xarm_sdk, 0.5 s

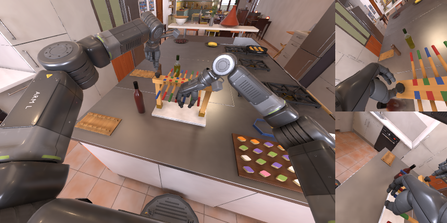R 472 4 254, 0 0 -100, 9 100 0, 19, tips 15 30 125, 24 64 125, 6 64 125, -10 40 66, -22 39 60. L 678 193 334, 0 0 -100, -93 -36 0, 16, tips 15 -32 124, 24 -62 125, 6 -63 125, -10 -40 66, -22 -39 60. Base. Head 11 45. Camera 74 16 602, 69 13 -71, 18 -98 0
right.set_servo_cartesian([472.1, 3.8, 254.2, 179.8, -0.1, 174.7])
right.set_gripper_position(172)
right.move_thumb(14.9, 29.8, 124.6)
right.move_index(23.9, 64.1, 125.2)
right.move_middle(6.2, 64.3, 125.4)
right.move_ring(-10.0, 40.0, 65.9)
right.move_little(-21.7, 39.1, 59.8)
left.set_servo_cartesian([677.9, 192.9, 334.0, 179.9, -0.2, -68.9])
left.set_gripper_position(138)
left.move_thumb(14.8, -31.8, 124.3)
left.move_index(23.5, -62.1, 125.2)
left.move_middle(6.1, -62.6, 125.2)
left.move_ring(-10.0, -40.3, 66.0)
left.move_little(-21.7, -39.0, 59.6)
base.move(0.0, 0.0, 0.0)
head.move(10.6, 45.0)

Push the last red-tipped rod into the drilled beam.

right.set_servo_cartesian([466.1, 3.9, 256.0, 179.7, 0.0, 174.7])
right.set_gripper_position(173)
right.move_thumb(15.0, 29.5, 124.6)
right.move_index(24.0, 64.3, 125.3)
right.move_middle(6.2, 63.8, 125.8)
right.move_little(-21.5, 39.1, 59.9)
left.set_servo_cartesian([677.8, 192.5, 334.3, 180.0, -0.1, -68.9])
left.set_gripper_position(139)
left.move_thumb(15.1, -31.5, 124.7)
left.move_index(23.5, -62.2, 125.3)
left.move_middle(6.0, -62.5, 124.8)
left.move_ring(-10.0, -39.9, 66.0)
left.move_little(-21.0, -39.0, 59.7)
base.move(0.0, -0.2, 0.0)
